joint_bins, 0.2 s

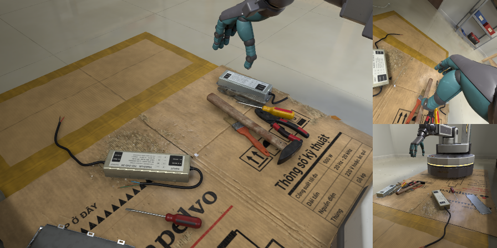R joints 7 91 22 -2 -54 4, 661 -63 319, 0 0 -100, 98 -17 0, 85, tips 15 -2 122, 21 97 121, 4 98 123, -13 98 120, -28 97 101. Torso joints 10. Camera 325 434 655, 51 -53 -68, -72 -69 0

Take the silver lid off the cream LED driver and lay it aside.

done
